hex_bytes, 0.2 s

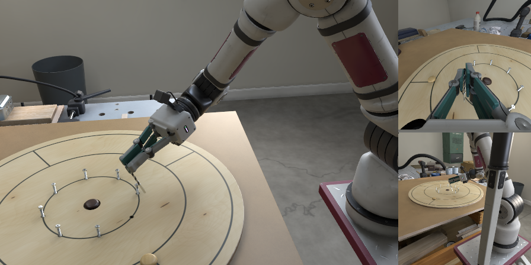R -140 448 660, -65 37 -66, -70 6 71, 4. Camera 605, -1 50 87, 100 1 0

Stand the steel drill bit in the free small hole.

80C79D84C867A37789FF4
